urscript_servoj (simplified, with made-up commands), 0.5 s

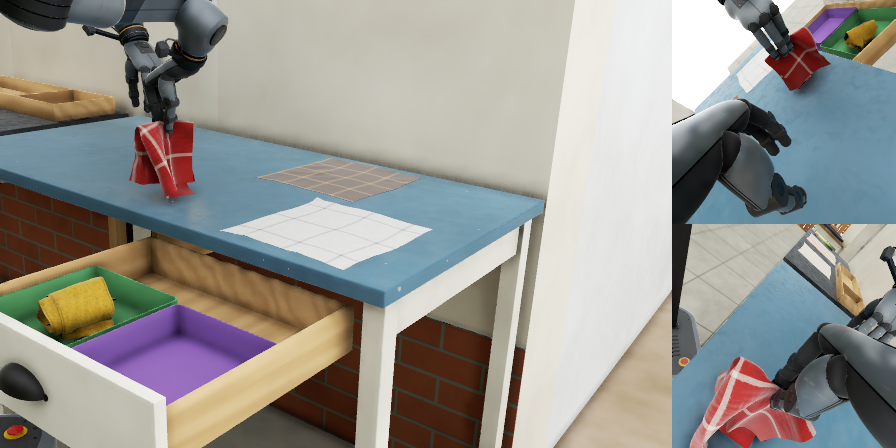R joints 64 21 -66 79 100 -75 -70, 483 101 937, 1 0 -100, -66 75 0, 0, tips 16 35 125, 24 50 125, 6 51 126, -13 48 121. L joints -20 92 -5 121 106 -37 -43, 417 355 935, -1 0 -100, -59 80 1, 50, tips 17 -14 124, 27 -80 124, 6 -80 125, -16 -80 121. Torso joints 741. Base. Camera 611 -1308 1213, 14 94 -32, 99 -14 4
right: servoj([1.1165, 0.3617, -1.1435, 1.3746, 1.7512, -1.3032, -1.2295])
right: rq_move(255)
right: set_thumb([0.016, 0.035, 0.125])
right: set_index([0.024, 0.050, 0.125])
right: set_middle([0.006, 0.051, 0.126])
right: set_ring([-0.013, 0.048, 0.121])
left: servoj([-0.3510, 1.6003, -0.0904, 2.1114, 1.8494, -0.6544, -0.7515])
left: rq_move(123)
left: set_thumb([0.017, -0.014, 0.124])
left: set_index([0.027, -0.080, 0.124])
left: set_middle([0.006, -0.080, 0.125])
left: set_ring([-0.016, -0.080, 0.121])
set_torso([0.741])
set_base([0.000, 0.000, 0.0000])

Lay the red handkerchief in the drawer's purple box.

right: servoj([1.1419, 0.4036, -1.1336, 1.4143, 1.7917, -1.3244, -1.2102])
right: rq_move(254)
right: set_thumb([0.019, 0.058, 0.116])
right: set_index([0.023, 0.038, 0.120])
right: set_middle([0.006, 0.042, 0.122])
left: servoj([-0.3514, 1.6017, -0.0913, 2.1131, 1.8471, -0.6527, -0.7491])
left: set_middle([0.006, -0.080, 0.124])
left: set_ring([-0.016, -0.081, 0.121])
set_base([0.000, 0.000, 0.0001])
